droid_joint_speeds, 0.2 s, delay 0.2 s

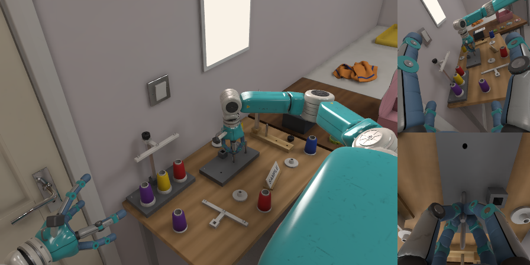R joints 63 59 -51 91 -101 100 -89, 502 -333 79, -3 -6 -100, 65 -76 3, 3, tips 0 -8 123, 7 0 122, 0 9 123, -10 0 123. L joints 41 39 13 96 -62 89 -110, 462 245 325, 5 -99 -11, -94 -9 33, 126, tips 0 73 123, 73 0 123, 0 -73 123, -73 0 123. Torso joints 386. Base. Camera 5 450 821, 53 -62 -58, -79 -61 -5

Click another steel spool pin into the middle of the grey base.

[-0.04, -0.03, -0.03, -0.05, -0.04, -0.06, -0.03, 1.00, 0.000, 0.023, -0.030, -0.028, 0.000, -0.050, 0.002, -0.028, -0.055, 0.023, 0.000, -0.056, 0.01, 0.00, -0.01, -0.02, -0.01, 0.00, -0.01, 0.00, 0.000, 0.000, 0.000, 0.000, 0.000, 0.000, 0.000, 0.000, 0.000, 0.000, 0.000, 0.000, -0.001, 0.000, 0.000, 0.00]
